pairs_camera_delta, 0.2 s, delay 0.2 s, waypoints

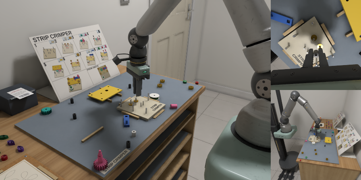R 8 8 955, -2 91 42, -46 -38 80, 14. Base. Camera 486, 1 -90 -43

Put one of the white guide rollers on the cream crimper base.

position x=+20 y=+13 z=-18 rotation rx=+0.4 ry=-22.2 rz=-10.6 grip=-14 | base forward=+0 left=+0 turn_left=+0.0
